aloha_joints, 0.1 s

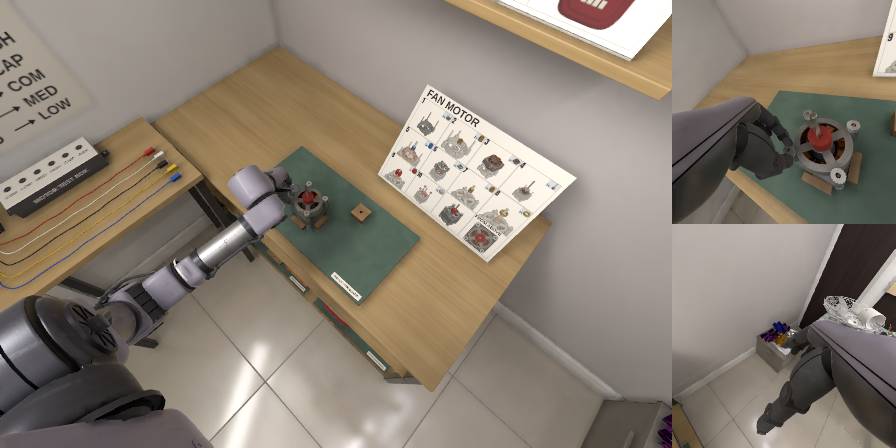R joints -3 7 135 -21 -100 67, 403 -362 247, 31 13 -94, 38 -92 0, 96, tips 15 -12 123, 26 105 124, 5 106 125, -16 106 122, -40 102 103. L joints -7 28 106 6 -71 62, 449 448 102, 10 -19 -98, -67 -74 7, 0, tips 12 -36 124, 21 -59 125, 5 -43 64, -12 -41 57, -27 -39 53. Torso joints 480. Base. Head 43 63. Camera 206 43 834, 33 31 -89, 68 -73 0
[-0.120, 0.497, 1.857, 0.107, -1.237, 1.088, 0.00, 0.012, -0.036, 0.124, 0.021, -0.059, 0.125, 0.005, -0.043, 0.064, -0.012, -0.041, 0.057, -0.027, -0.039, 0.053, -0.051, 0.122, 2.349, -0.372, -1.748, 1.162, 1.00, 0.015, -0.012, 0.123, 0.026, 0.105, 0.124, 0.005, 0.106, 0.125, -0.016, 0.106, 0.122, -0.040, 0.102, 0.103, 0.480, 0.000, 0.000, 0.000, 0.754, 1.101]

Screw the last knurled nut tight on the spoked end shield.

[-0.122, 0.500, 1.858, 0.109, -1.237, 1.090, 0.00, 0.012, -0.035, 0.123, 0.021, -0.059, 0.125, 0.005, -0.043, 0.066, -0.012, -0.041, 0.058, -0.027, -0.038, 0.054, -0.052, 0.121, 2.350, -0.373, -1.748, 1.161, 1.00, 0.015, -0.012, 0.123, 0.026, 0.105, 0.124, 0.005, 0.106, 0.125, -0.016, 0.106, 0.122, -0.040, 0.102, 0.103, 0.480, 0.000, 0.000, 0.000, 0.754, 1.101]
